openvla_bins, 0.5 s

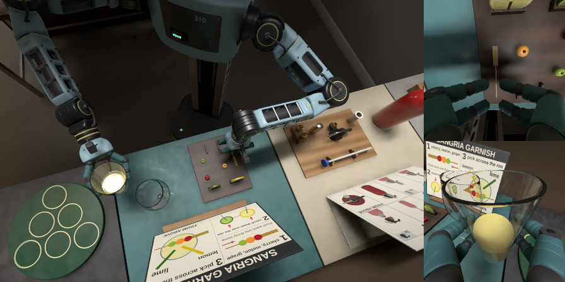R -285 120 586, 41 90 15, -81 44 -40, 66, tips 19 -40 131, 19 42 131, -19 40 131, -19 -39 131. L 86 24 782, -5 32 95, -97 22 -12, 13, tips 19 14 109, 19 -15 109, -19 -15 109, -19 15 109. Camera 795, 5 -32 -95

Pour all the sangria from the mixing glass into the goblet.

127 140 105 127 114 132 116 128 128 128 128 128 128 128 128 128 128 128 128 128 128 128 128 128 128 29 128 128 128 128 128 128 128 128 128 128 128 128
